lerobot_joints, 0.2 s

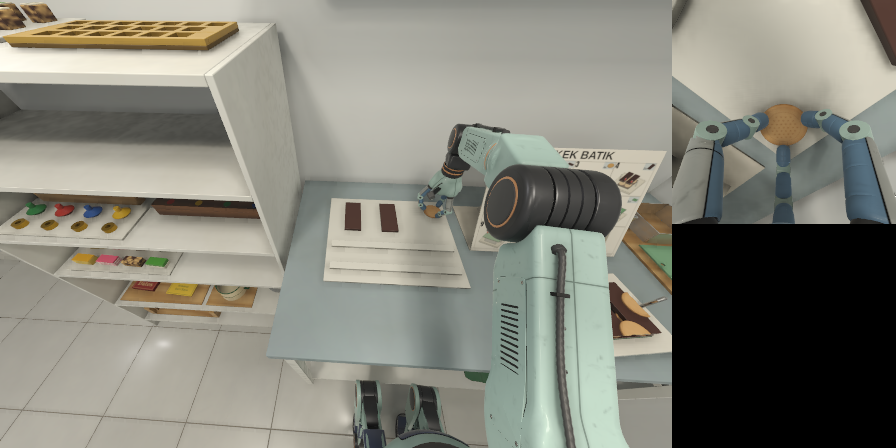R joints 7 43 58 2 69 -25, 617 -77 848, 0 1 -100, 95 30 0, 44, tips 0 -28 145, 27 15 146, -27 15 146. Torso joints 154. Base. Camera 59 216 1400, 64 5 -76, 8 -100 0
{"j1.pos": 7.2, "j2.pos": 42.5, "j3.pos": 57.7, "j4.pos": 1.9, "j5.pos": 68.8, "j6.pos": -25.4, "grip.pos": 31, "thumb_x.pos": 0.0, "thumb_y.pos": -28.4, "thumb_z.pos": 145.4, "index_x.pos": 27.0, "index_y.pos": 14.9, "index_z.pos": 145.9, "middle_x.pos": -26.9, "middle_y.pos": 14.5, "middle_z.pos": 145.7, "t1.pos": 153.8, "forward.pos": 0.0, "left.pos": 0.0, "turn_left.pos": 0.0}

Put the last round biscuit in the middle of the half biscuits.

{"j1.pos": 7.2, "j2.pos": 42.1, "j3.pos": 57.4, "j4.pos": 1.9, "j5.pos": 69.4, "j6.pos": -25.4, "grip.pos": 20, "thumb_x.pos": 0.0, "thumb_y.pos": -24.4, "thumb_z.pos": 144.0, "index_x.pos": 19.4, "index_y.pos": 11.1, "index_z.pos": 143.7, "middle_x.pos": -19.7, "middle_y.pos": 11.0, "middle_z.pos": 143.5, "t1.pos": 153.8, "forward.pos": 0.0, "left.pos": -0.1, "turn_left.pos": 0.0}
